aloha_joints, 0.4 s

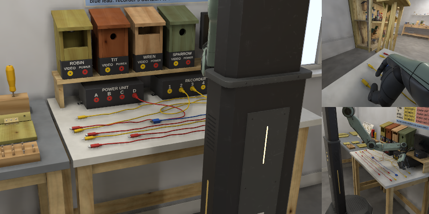R joints 27 27 66 -47 -98 139, 509 -425 37, 17 -49 -86, -94 -34 0, 13, tips 22 34 129, 23 79 130, 8 53 89, -14 48 80. Torso joints 673. Base. Camera -976 626 630, 86 -36 -36, -38 -93 1
[0.474, 0.469, 1.158, -0.818, -1.718, 2.419, 0.11, 0.022, 0.034, 0.129, 0.023, 0.079, 0.130, 0.008, 0.053, 0.089, -0.014, 0.048, 0.080, 0.673, 0.000, 0.000, 0.000]

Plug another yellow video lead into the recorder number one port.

[0.497, 0.555, 0.970, -0.808, -1.657, 2.502, 0.11, 0.022, 0.034, 0.128, 0.023, 0.079, 0.130, 0.007, 0.053, 0.089, -0.014, 0.048, 0.079, 0.673, 0.000, 0.000, 0.000]
